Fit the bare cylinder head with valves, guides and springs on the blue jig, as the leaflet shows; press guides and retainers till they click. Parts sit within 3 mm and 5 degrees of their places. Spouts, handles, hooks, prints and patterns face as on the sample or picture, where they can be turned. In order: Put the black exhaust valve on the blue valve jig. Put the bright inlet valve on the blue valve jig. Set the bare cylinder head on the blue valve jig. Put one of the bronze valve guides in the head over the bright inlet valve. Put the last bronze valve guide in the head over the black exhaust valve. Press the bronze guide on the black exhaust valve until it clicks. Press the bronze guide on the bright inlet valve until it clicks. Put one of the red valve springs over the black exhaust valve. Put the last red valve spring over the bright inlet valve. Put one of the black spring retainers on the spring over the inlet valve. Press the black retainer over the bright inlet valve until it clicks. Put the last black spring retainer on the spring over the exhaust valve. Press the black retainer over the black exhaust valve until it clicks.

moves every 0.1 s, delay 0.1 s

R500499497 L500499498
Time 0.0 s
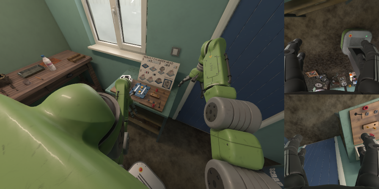C548 R580604357500600500427500568126t518426647i518574647m482574647r482426647e563558283 L473654352500600500573500432126t518574647i518426647m482426647r482574647e473618279 E543548

R500496497 L500496498
R500490497e500491501 L500490499e500491502
R500482497e500483501 L500482499e500483502
R499475498e500476501 L500475498e500477501
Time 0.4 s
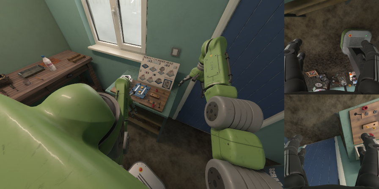C548 R580603356500600500426500568126t518426647i518574647m482574647r482426647e563558282 L473653352500600500574500432126t518574647i518426647m482426647r482574647e473618279 E543548

R499475497e500475501 L500474498e500477501
R500477497e500478500 L500477498e500479502
R500481497e501482500 L500481499e500482501
R500487498e501486501 L500487499e501486501
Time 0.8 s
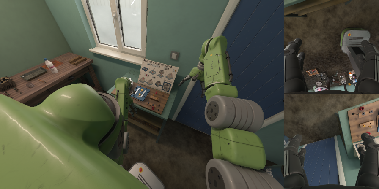C548 R580602357500600500426500568126t518426647i518574647m482574647r482426647e563557283 L473652352500600500574500432126t518574647i518426647m482426647r482574647e473618280 E543548

hold
hold
hold
R500498497
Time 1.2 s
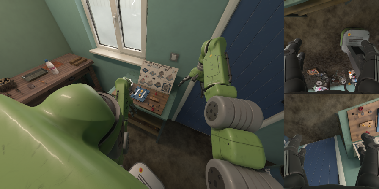C548 R580603357500600500426500568126t518426647i518574647m482574647r482426647e563557283 L473653352500600500574500432126t518574647i518426647m482426647r482574647e473617279 E543548

hold
L501499499500501500500
L506503502500508500500
L517509509500522500500
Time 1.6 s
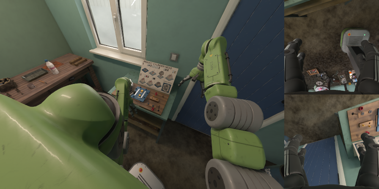C548 R580603357500600500426500568126t518426647i518574647m482574647r482426647e563557283 L473653352500600500572500431126t518574647i518426647m482426647r482574647e473617280 E543548

L529514516500536500500
L539517521500544500500
L543517521500546500500
L540513516501541499500
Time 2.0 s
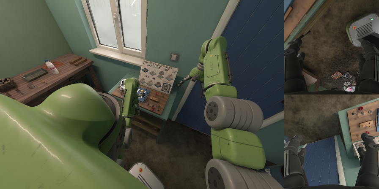C548 R580603357500600500426500568126t518426647i518574647m482574647r482426647e564557283 L487660360499600499524499403126t518574647i518426647m482426647r482574647e475620286 E543548

L528508509501528499500
L513502503501513499500
L503499499
L500498498
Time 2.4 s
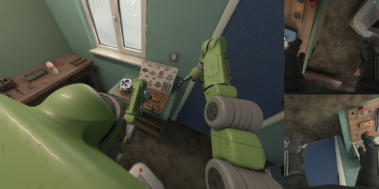C548 R580603356500600500426500568126t518426647i518574647m482574647r482426647e563557282 L496663364499600499490499400126t518574647i518426647m482426647r482574647e478621292 E543548

hold
hold
hold
hold
